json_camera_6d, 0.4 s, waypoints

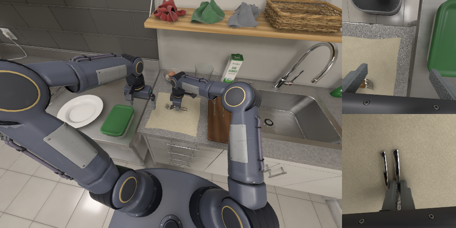R 41 -36 796, 0 59 81, -19 79 -58, 5. L -144 -44 627, 0 59 81, -98 -17 12, 110. Base. Head 11 54. Camera 636, 0 -59 -81
{"right": {"position": [0.041, -0.036, 0.796], "rotation": [0.981, 0.155, -0.117, -0.194, 0.791, -0.580], "gripper": 0.005}, "left": {"position": [-0.144, -0.044, 0.627], "rotation": [-0.211, 0.789, -0.577, -0.978, -0.170, 0.125], "gripper": 0.110}, "base": [0.000, 0.000, 0.000], "head": [0.199, 0.937]}

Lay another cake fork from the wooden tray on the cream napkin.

{"right": {"position": [0.042, -0.036, 0.796], "rotation": [0.981, 0.159, -0.111, -0.194, 0.789, -0.582], "gripper": 0.016}, "left": {"position": [-0.144, -0.044, 0.627], "rotation": [-0.211, 0.789, -0.577, -0.978, -0.170, 0.125], "gripper": 0.110}, "base": [0.000, 0.000, 0.000], "head": [0.199, 0.937]}
